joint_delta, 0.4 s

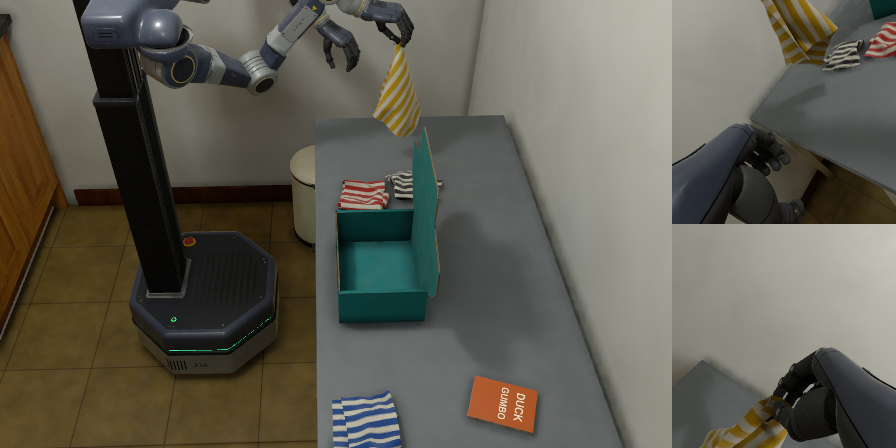R joints -46 64 26 82 -41 -78 4, 635 7 1162, 37 0 -93, 93 0 37, 0, tips 16 44 122, 21 58 125, 4 58 124, -13 55 122, -28 57 109. L joints 71 96 -117 106 78 -18 13, 488 251 942, 12 -7 -99, -86 49 -14, 43, tips 15 -18 124, 21 -76 125, 4 -76 125, -12 -76 122, -27 -78 109. Torso joints 611. Base. Camera 448 -1611 2044, 1 72 -69, 100 -2 0

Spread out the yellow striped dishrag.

R501502500498503501497501t500505498i500495498m500499499r500500500l500500500 L500500500500500500499501t500500500i500500500m500500500r500500500l500500500 B499500498
